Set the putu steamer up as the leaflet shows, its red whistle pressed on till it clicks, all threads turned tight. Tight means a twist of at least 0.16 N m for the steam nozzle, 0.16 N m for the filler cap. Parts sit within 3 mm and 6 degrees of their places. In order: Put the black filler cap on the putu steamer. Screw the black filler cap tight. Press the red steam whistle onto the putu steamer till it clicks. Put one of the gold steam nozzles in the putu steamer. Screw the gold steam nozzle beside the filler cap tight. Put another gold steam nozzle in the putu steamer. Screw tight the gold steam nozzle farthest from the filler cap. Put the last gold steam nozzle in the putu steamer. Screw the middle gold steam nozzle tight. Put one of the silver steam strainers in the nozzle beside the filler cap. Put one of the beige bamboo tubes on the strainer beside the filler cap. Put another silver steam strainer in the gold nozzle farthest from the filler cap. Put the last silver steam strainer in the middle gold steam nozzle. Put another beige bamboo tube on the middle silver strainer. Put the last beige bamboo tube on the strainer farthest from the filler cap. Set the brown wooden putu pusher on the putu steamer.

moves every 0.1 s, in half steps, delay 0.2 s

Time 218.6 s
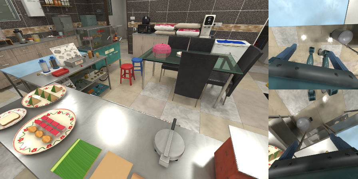C534 R124605523499600500425500567110e119563449 L052616589499600500574501433110e000573582

hold
R501500498501506498500
R506498494504518497500
R512496486507536492500
R520494477510556487500
R527492469510574483500e490480457
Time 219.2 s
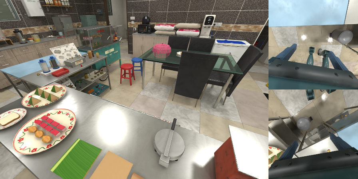C534 R125605522502600502435500576110e119562447 L052616589499600500574501433110e000573582

R530490467509582480500e482474462
R530490464507584479500e482478474
R530490459504586477500e490490485
R531490458499588477500
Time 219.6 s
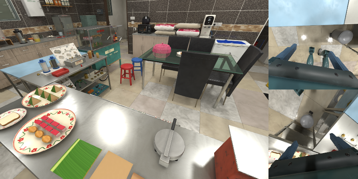C534 R131603515518598502487500599110e116558439 L052616589499600500574501433110e000572582

R529488457495588476500
R525488459491584479500
R523490460489578482500e478480527
R516492468491562488500e482484524
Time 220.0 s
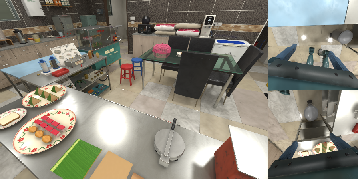C534 R137601506530594483549500587110e113555441 L052616589499600500574501433110e000573582

R510494478493542492500
R505498487496522495500
R503500495
hold
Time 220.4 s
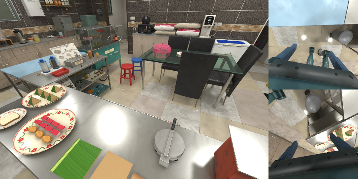C534 R140599501528590468575500566110e110553444 L052616589499600500574501433110e000573582

hold
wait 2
B499499500
B499497501
B498496502
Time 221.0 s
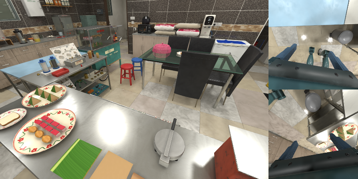C534 R140599501528590467576500566110e110553444 L052616589499600500574501433110e000573582

B498495502
B497494502
B496492502
B496491503
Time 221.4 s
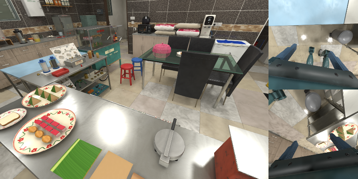C534 R141599499529590468575500566110e111553443 L052616587499600500575501433110e000573580

B495489503
B495488504
B494487504
B494486505
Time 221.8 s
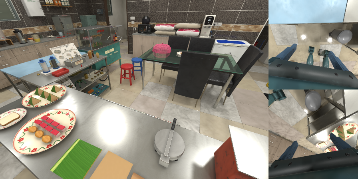C534 R142599496529590468574500567110e114553439 L053616583499600500575501434110e000573575

B493485505
B492484506
B492483506
B491481506
